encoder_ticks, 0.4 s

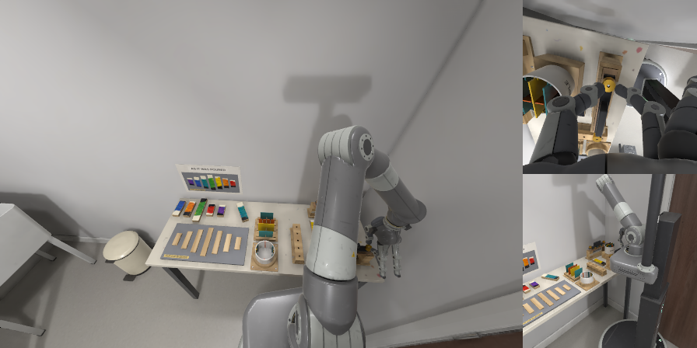R joints 13 46 -54 117 40 54 69, 321 -400 150, 0 0 -100, -100 5 0, 16, tips 0 -21 176, 30 125 157, 0 19 178, -30 125 157. Torso joints 867. Base. Camera 23 145 922, 73 -10 -67, -13 -99 0
2199,2575,1438,3375,2501,2660,2831,16,0,-21,176,30,125,157,0,19,178,-30,125,157,867,0,0,2048

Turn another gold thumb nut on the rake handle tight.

2213,2582,1458,3373,2511,2643,2789,16,0,-20,176,30,126,156,0,19,178,-30,125,157,867,0,0,2048
